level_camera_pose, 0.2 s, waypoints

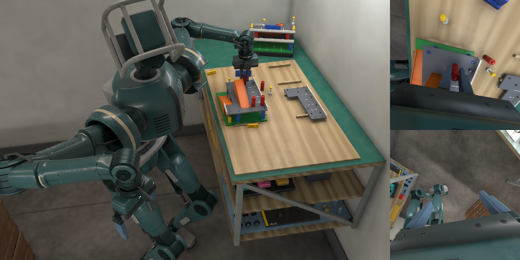R -185 815 581, 0 100 0, -54 0 -84, 110. L 194 964 1460, 0 100 1, 99 0 14, 17. Base. Camera 1071, -3 66 75, 100 4 0
R454704395500600500446500416110 L548741615500600501599500514017 B500500500

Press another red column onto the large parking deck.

R454703395500600500446500416110 L548742615499600500599501514000
